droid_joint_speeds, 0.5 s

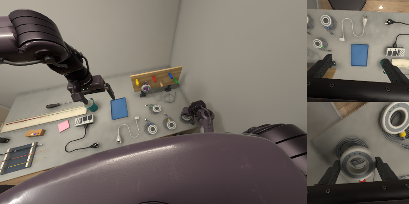R joints -16 -2 24 100 -29 -76 28, 367 -337 888, 13 -1 -99, 37 93 3, 74. L joints 130 43 -120 122 -74 23 164, 408 175 1243, 0 0 -100, 0 100 0, 110. Torso joints 945. Camera 120 -14 1639, 49 -10 -87, -21 -98 0

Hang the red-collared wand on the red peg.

[-0.39, 0.15, -0.47, 0.46, 0.48, 0.64, 0.11, 0.42, 0.00, 0.00, 0.00, -0.01, 0.00, 0.00, 0.00, 0.00, 0.001]
